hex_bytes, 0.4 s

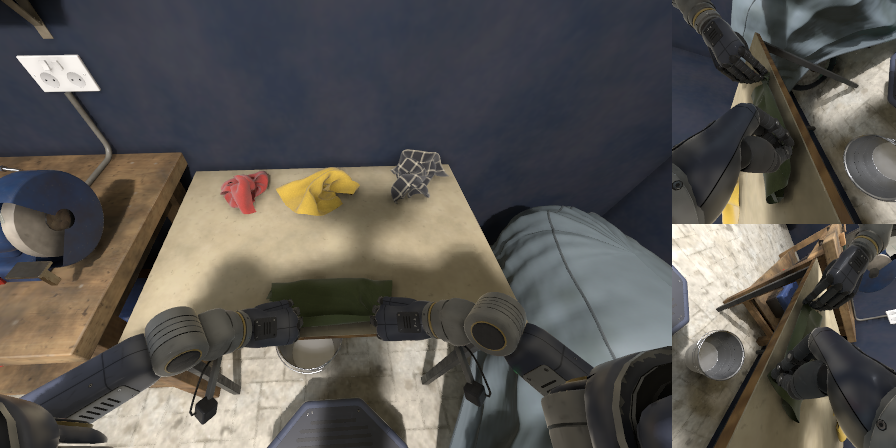R 110 577 206, -3 90 43, -100 0 -7, 0, tips 14 45 122, 23 45 124, 4 51 127, -13 47 122, -28 49 109. L -108 575 198, -2 90 44, -100 1 -6, 0, tips 15 -49 122, 22 -58 126, 4 -49 124, -13 -49 122, -27 -50 109. Base. Head -3 50. Camera 1402, 0 77 64, 100 0 0

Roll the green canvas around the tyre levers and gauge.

8207E4800800800800C0D7EC6878568149428378009168178008CA7FE8038B87FC8288187F7800800800BFD7E799285680270D8247FD72481A8007557FC80176F7FF800800800800800
